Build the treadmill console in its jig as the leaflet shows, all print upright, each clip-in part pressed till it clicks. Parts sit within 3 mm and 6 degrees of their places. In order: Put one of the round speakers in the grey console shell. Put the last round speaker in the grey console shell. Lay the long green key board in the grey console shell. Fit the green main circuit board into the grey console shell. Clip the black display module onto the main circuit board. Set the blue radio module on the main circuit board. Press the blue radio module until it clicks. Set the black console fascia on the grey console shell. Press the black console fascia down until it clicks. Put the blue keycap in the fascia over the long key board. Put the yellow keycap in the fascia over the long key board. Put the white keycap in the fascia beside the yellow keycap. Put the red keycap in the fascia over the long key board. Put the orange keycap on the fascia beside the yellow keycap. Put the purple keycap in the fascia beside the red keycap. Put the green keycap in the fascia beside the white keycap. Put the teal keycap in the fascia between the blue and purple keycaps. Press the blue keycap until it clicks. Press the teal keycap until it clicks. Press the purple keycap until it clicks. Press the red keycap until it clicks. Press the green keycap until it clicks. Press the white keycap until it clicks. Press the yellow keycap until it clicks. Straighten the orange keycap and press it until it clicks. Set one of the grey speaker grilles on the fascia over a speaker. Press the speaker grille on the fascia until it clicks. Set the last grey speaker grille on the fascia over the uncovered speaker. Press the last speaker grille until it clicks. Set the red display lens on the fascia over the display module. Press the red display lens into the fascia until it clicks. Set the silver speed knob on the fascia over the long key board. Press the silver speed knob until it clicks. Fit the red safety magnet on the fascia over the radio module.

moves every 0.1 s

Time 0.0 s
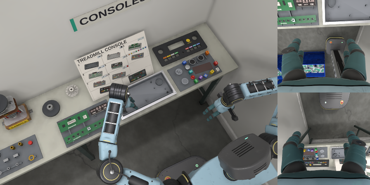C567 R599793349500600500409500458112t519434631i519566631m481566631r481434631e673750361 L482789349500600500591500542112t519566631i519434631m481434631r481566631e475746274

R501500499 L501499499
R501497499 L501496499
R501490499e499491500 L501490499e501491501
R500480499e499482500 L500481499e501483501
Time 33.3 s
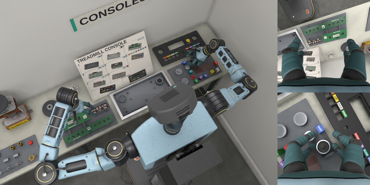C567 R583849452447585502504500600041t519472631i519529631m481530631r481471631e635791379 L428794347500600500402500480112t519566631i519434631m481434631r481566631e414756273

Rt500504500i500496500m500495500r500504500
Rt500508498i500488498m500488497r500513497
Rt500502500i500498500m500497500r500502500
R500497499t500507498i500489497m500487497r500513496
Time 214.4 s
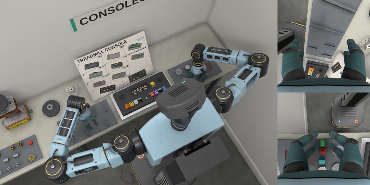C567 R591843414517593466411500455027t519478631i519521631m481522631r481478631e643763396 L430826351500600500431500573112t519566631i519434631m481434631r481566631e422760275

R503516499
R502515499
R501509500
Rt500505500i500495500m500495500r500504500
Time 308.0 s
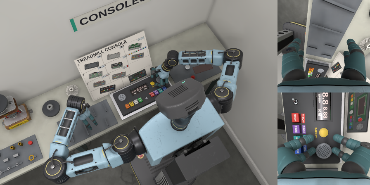C567 R527847415464591481454500589041t518471613i519528613m481528613r481472612e620775410 L430826351500600500431500573112t519566631i519434631m481434631r481566631e422760275

R501490501t500503497i500497497m500497497r500503497
R501490501t500509496i500491496m500492496r500509496
Rt500509497i500491497m500492497r500509497
Rt500509498i500492498m500491498r500509498
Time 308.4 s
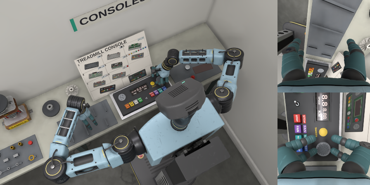C567 R527844415464591481455500589028t518478610i519522610m481523610r481478610e620774410 L430826351500600500431500573112t519566631i519434631m481434631r481566631e422760275

R500499499t500506496i500491495m500491495r500509495
Rt500503500i500497500m500496500r500503500
R500500499t500505497i500491495m500491495r500508495
R501505499t500499502i500501502m500501502r500499502
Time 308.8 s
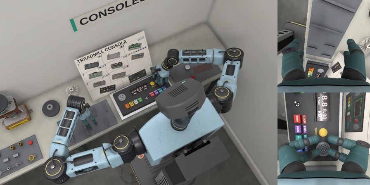C567 R527844415464591481454500589015t518484608i519515608m481515608r481485607e620774410 L430826351500600500431500573112t519566631i519434631m481434631r481566631e422760275

R501511499t500499501
R501514499r500496503
R501514500m500502501
R501513500
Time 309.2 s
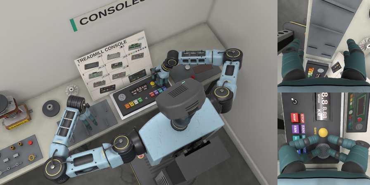C567 R527847415464591481454500589017t518483609i519516609m481516608r481484608e619776410 L430826351500600500431500573112t519566631i519434631m481434631r481566631e422760275

R502515500m500502502e496502501
R502514500
Rm500502504r500498504
Rm500502505r500498505
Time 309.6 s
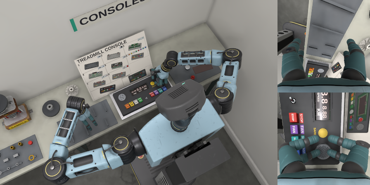C567 R527848415464592482454499589018t518483609i519517609m481516605r481484605e618775411 L429826350500600500431500573112t519566631i519434631m481434631r481566631e422760276

Rm500503506r500498506
Rm500503507r500497507
Rm500503508r500497508
R502513500r500497509
Rm500504508
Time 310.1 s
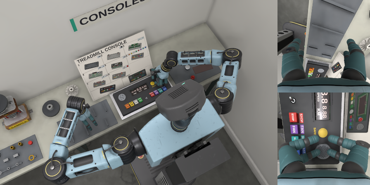C567 R527847415465592483454499589018t518483609i519517609m481516606r481484606e618775411 L430826350500600500431500573112t519566631i519434631m481434631r481566631e422760276

R502514500m500504508r500496509
Rm500504508
Rm500505509r500495509
R502515500r500495509
Rr500495509
R502513500r500494509
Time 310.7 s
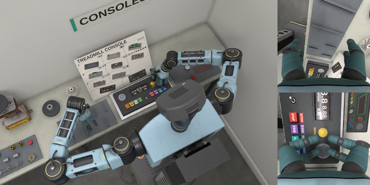C567 R527847415465592483455499589018t518483609i519517609m481516608r481484608e618775411 L430826350500600500431500573112t519566631i519434631m481434631r481566631e422760276

R502502500m500506508r500494509
R503488500
R510473503m500507507r500493508
R521463507499501502500
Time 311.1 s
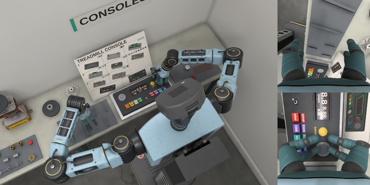C567 R528844416465592482455500589018t518483609i519517609m481520615r481480615e620774411 L429826351500600500431500573112t519566631i519434631m481434631r481566631e422760276

R543468514499502501500m500499496r500501496
R563481520499503500500m500496494r500504493
R576493526498504500500m500496494
R581498529498505500500t500495500i500505500m500502496r500497496
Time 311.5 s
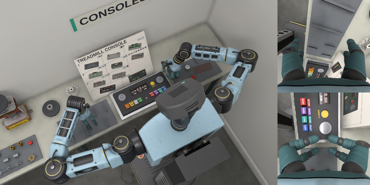C567 R546835422463591482458501591018t518483609i519517609m481518611r481482611e635767403 L430826351500600500431500573112t519566631i519434631m481434631r481566631e422760275

R582499531499505499500t500486506i500515506m500513504r500486504
R582499530499504499500t500486506m500514505
R581499529499504499500m500511505
R578500527499504499500t500496502
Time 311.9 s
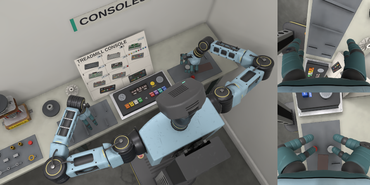C567 R574835432462591483462502593044t518470614i519529614m481530614r481470614e647762391 L430826351500600500431500573112t519566631i519434631m481434631r481566631e422760275

R569505525499504499500r500498501
R558512520499503498500t500499501
R539522514
R522530507500501499500
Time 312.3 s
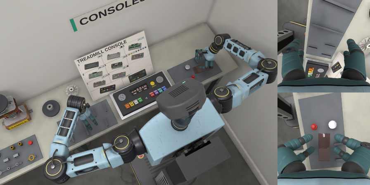C567 R595838440462591483466504594047t519468616i519531615m481532615r481468615e650760387 L430826351500600500431500573112t519566631i519434631m481434631r481566631e422760275

R509529502
R504523500
R501512499
hold
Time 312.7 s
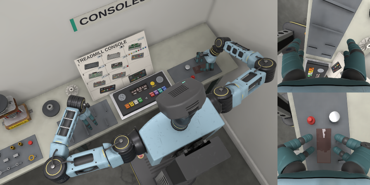C567 R597847441462591483467504594048t518468616i519531615m481532615r481468615e649762389 L430826351500600500431500573112t519566631i519434631m481434631r481566631e422760275

hold
hold
hold
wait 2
R501508499502500500500
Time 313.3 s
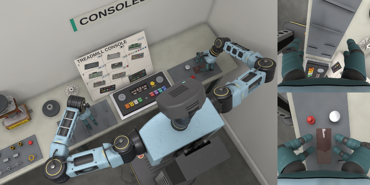C567 R597847441463591483467503594048t518468616i519531615m481532615r481468615e649762389 L430826351500600500431500573112t519566631i519434631m481434631r481566631e422760275

R501516499503501501500
R501520499503501501500
R501518499
R500512500501500500500
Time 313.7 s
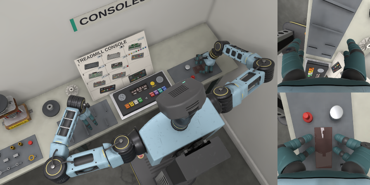C567 R598854441462591486467501595048t518468616i519531615m481532615r481468615e648763389 L430826351500600500431500573112t519566631i519434631m481434631r481566631e422760275

hold
R500501499
Rt500502498i500499499m500499499r500501499
R500501499t500504499i500494498m500493498r500507498
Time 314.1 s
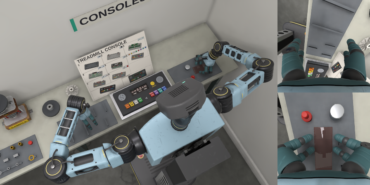C567 R598855441462591486467500594046t518469615i519531615m481531615r481469615e648764390 L430826351500600500431500573112t519566631i519434631m481434631r481566631e422760275

R500503499t500510496i500485494m500485494r500515494
R500503500t500503497i500497497m500497497r500504497
R500503499t500502498i500497498m500497498r500504498
Rt500501499i500500499m500497498r500504498
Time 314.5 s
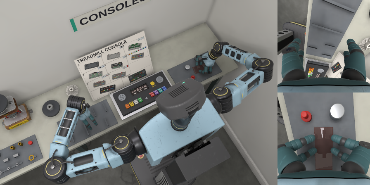C567 R597855441462592487467500594034t519474612i519524611m481525612r481474612e648764390 L430826351500600500431500573112t519566631i519434631m481434631r481566631e422760275

Rt500504497i500496497m500494496r500506496
Ri500495497r500507496
Rt500503497i500495497m500493496
Rt500500499i500502500m500498498r500503498
Rm500497498r500503498
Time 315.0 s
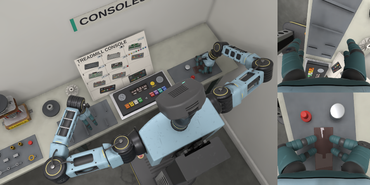C567 R597855441462592487467500594025t519478609i519519608m481525610r481474611e647764390 L430826351500600500431500573112t519566631i519434631m481434631r481566631e422760275

R501501500r500504498
R501500500m500496498r500504497
R501499499
R501498499m500495498r500505497
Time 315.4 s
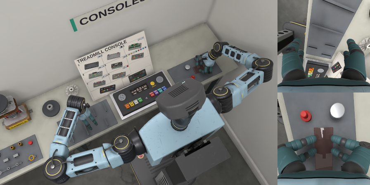C567 R598856441462592487467500594029t519477609i519523609m481526610r481474610e647764390 L430826351500600500431500573112t519566631i519434631m481434631r481566631e422760275

R500497499r500506497
R500497499m500494497
R500497499
R500495499m500493497r500507497
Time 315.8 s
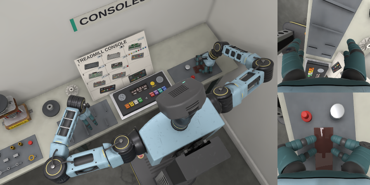C567 R598855441462591486467500594030t519477609i519523609m481526610r481474610e648764390 L430826351500600500431500573112t519566631i519434631m481434631r481566631e422760275

R500484499
R500472499m500492497r500508497
R497459498m500492496r500508496
R489455495500499500500m500491496r500509496
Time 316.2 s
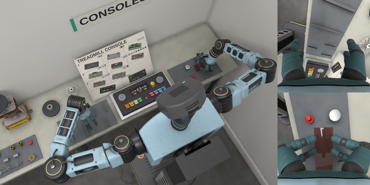C567 R597847441462592487467500595030t519477609i519523609m481526610r481474610e650761387 L430826351500600500431500573112t519566631i519434631m481434631r481566631e422760275

R469462486
R449475478500498500500
R434486471500497501500m500490495r500510495
R427492469500497501500
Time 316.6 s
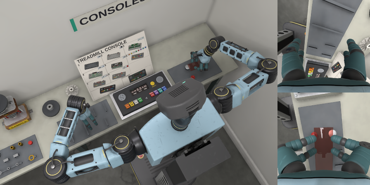C567 R583837435463592486465500594030t519477609i519523609m481526610r481475610e650760387 L430826351500600500431500573112t519566631i519434631m481434631r481566631e422760275

R424494467500497501500m500489495r500511495e481511526
R423495467499497501500
R424494467500496501500m500488494r500512494
R424495467
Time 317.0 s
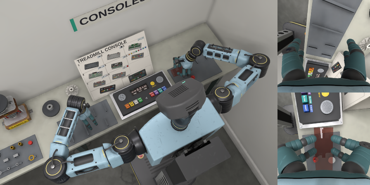C567 R556835424463592484462500592030t519477609i519523609m481526610r481475610e642764397 L430826351500600500431500573112t519566631i519434631m481434631r481566631e422760275

R424495467500497501500
R424495467500497501500m500487493r500513493e446514535
R424494467500497501500
R425495467500497501500m500486493r500514493
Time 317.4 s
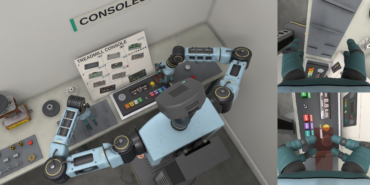C567 R529833413464592483458500591030t519477609i519523609m481526610r481475610e624770410 L430826351500600500431500573112t519566631i519434631m481434631r481566631e422760275

R427495468500497501500
R431497469500497501500m500485492r500514492
R441504474r500515492e440509509
R453514479500498501500
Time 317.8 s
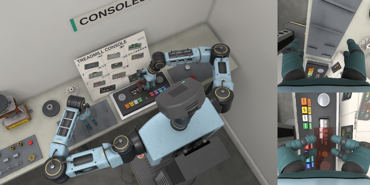C567 R505832402464592482455500589030t519477609i519523609m481525610r481475610e601774416 L430826351500600500431500573112t519566631i519434631m481434631r481566631e422760275

R471525487m500484491
R486531493r500516491
R496529498
R500522500m500483490
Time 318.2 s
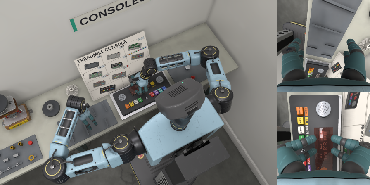C567 R497841399464591481454501589030t519477609i519523609m481525610r481475610e592779415 L429826351500600500431500573112t519566631i519434631m481434631r481566631e422760275

R501513500r500517490
hold
Rm500482490r500518490
Rm500482489r500518489
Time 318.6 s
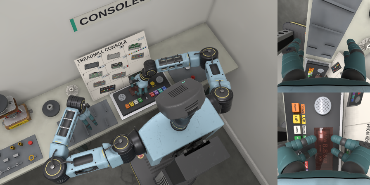C567 R497845399464591481454500589030t519477609i519523609m481525610r481475610e592780415 L430826351500600500431500573112t519566631i519434631m481434631r481566631e422760275

hold
Rm500481489r500519489
Rm500481488r500519488
hold
Rm500480488r500520488
Rm500480487r500520487
hold
Rm500479487r500521487
Rm500479486r500521486
R502499500
hold
Rm500478485r500522485
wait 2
R501502499501500499500m500477484r500523484
R501505498502500498500
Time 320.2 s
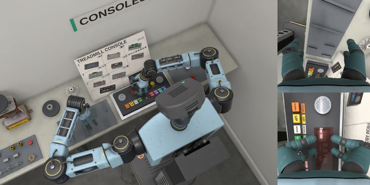C567 R497845399464591481454500589030t519477609i519523609m481525610r481475610e592780415 L430826351500600500431500573112t519566631i519434631m481434631r481566631e422760275

R501508498m500477483
R501508499m500476483r500523483
R502506500500501499500r500524483
Rm500476482
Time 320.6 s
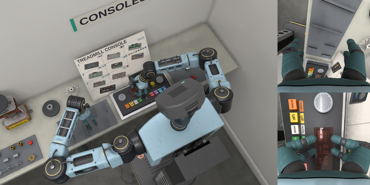C567 R497848399466592483454500589030t519477609i519523609m481525610r481475610e591781414 L429826351500600500431500573112t519566631i519434631m481434631r481566631e422760275

R502500500r500524482
R502500500500500500500m500475482
Rm500475481r500525481
hold
Rm500475480
Rm500474480
Rr500526480
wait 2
Rt500490507i500510506m500477491r500522491
Ri500510507m500478493r500522493
